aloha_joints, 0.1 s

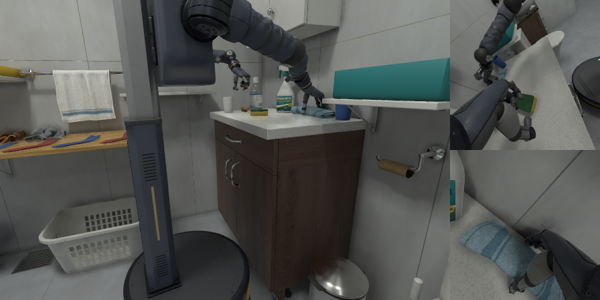R joints 75 -9 -86 39 40 -60 63, 719 68 885, 6 0 -100, 100 -5 6, 94, tips 15 -8 124, 21 101 125, 4 101 126, -12 102 122, -28 101 104. L joints 97 81 -100 108 121 -64 -57, 439 325 993, 1 0 -100, -25 97 0, 24, tips 17 -20 106, 16 -75 108, 6 -43 74, -10 -40 66, -22 -39 59. Torso joints 701. Base. Camera -162 -812 1000, 38 89 -26, 91 -41 -3
[1.698, 1.420, -1.753, 1.879, 2.104, -1.109, -1.002, 0.25, 0.017, -0.020, 0.106, 0.016, -0.075, 0.108, 0.006, -0.043, 0.074, -0.010, -0.040, 0.066, -0.022, -0.039, 0.059, 1.309, -0.149, -1.495, 0.680, 0.701, -1.039, 1.093, 0.98, 0.015, -0.008, 0.124, 0.021, 0.101, 0.125, 0.004, 0.101, 0.126, -0.012, 0.102, 0.122, -0.028, 0.101, 0.104, 0.701, 0.000, 0.000, 0.000]

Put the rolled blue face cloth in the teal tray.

[1.698, 1.420, -1.753, 1.879, 2.104, -1.109, -1.001, 0.26, 0.017, -0.020, 0.107, 0.016, -0.075, 0.108, 0.006, -0.043, 0.075, -0.010, -0.040, 0.066, -0.021, -0.039, 0.059, 1.300, -0.154, -1.496, 0.667, 0.695, -1.027, 1.094, 0.98, 0.015, -0.007, 0.125, 0.021, 0.101, 0.126, 0.004, 0.101, 0.126, -0.012, 0.102, 0.122, -0.028, 0.101, 0.105, 0.701, 0.000, 0.000, 0.000]
